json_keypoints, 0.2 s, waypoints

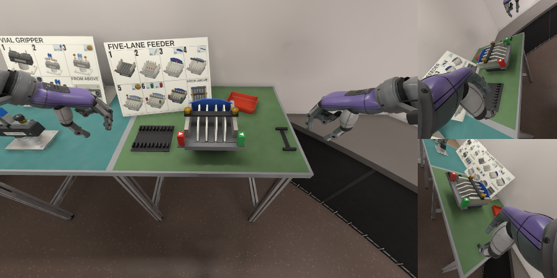R 446 -293 194, 0 0 -100, 80 60 0, 20, tips 15 23 124, 15 71 125, 7 44 74, -10 40 66. L 452 298 198, 0 0 -100, -63 77 0, 35, tips 15 -21 124, 24 -72 126, 6 -72 125, -10 -40 66. Base. Head 0 50. Camera 158 0 503, 64 0 -76, 0 -100 0
{"right": {"points": [446.8, -293.0, 313.6, 430.6, -304.8, 193.7, 462.4, -281.1, 193.6], "thumb": [15.0, 22.8, 124.5], "index": [15.2, 71.1, 125.1], "middle": [6.6, 43.7, 74.0], "ring": [-9.8, 39.9, 65.9]}, "left": {"points": [451.8, 297.9, 317.9, 434.7, 319.5, 197.9, 469.7, 276.6, 198.0], "thumb": [14.5, -21.4, 124.2], "index": [23.8, -71.5, 125.6], "middle": [6.0, -72.0, 125.4], "ring": [-10.0, -40.0, 66.2]}, "base": [0.0, 0.0, 0.000], "head": [-0.001, 0.870]}

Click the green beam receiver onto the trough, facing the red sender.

{"right": {"points": [442.8, -310.9, 315.6, 429.6, -325.7, 195.7, 455.4, -296.2, 195.6], "thumb": [14.8, 22.9, 124.5], "index": [15.8, 70.2, 125.1], "middle": [6.6, 43.8, 74.2], "ring": [-9.8, 39.9, 66.0]}, "left": {"points": [452.1, 297.6, 318.0, 434.8, 319.5, 198.0, 470.0, 276.4, 198.0], "thumb": [14.7, -21.6, 124.2], "middle": [6.5, -72.6, 125.3], "ring": [-9.9, -39.8, 65.6]}, "base": [0.2, 0.0, 0.000]}
